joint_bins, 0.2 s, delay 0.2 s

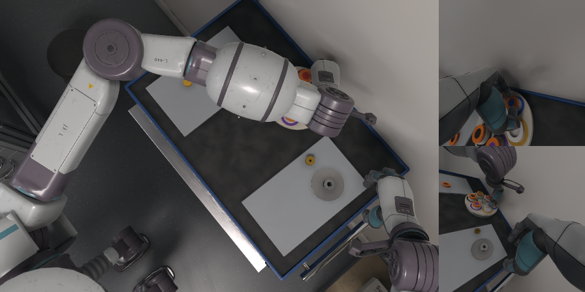R joints 144 57 -92 102 97 -65 12, 770 -225 155, 1 0 -100, 82 57 1, 46, tips 21 25 153, 34 92 155, 9 91 155. L joints 141 21 -103 83 71 -94 106, 886 52 60, 2 -2 -100, -70 -71 0, 15, tips 25 -33 134, 26 -81 136, 9 -56 79. Torso joints 332. Base. Camera 486 -25 1042, 10 13 -99, 77 -63 0

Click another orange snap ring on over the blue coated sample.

128 128 128 128 128 128 128 100 128 128 128 128 128 128 128 128 128 128 128 128 127 128 128 128 39 128 129 128 128 127 128 128 128 128 128 128 128 128
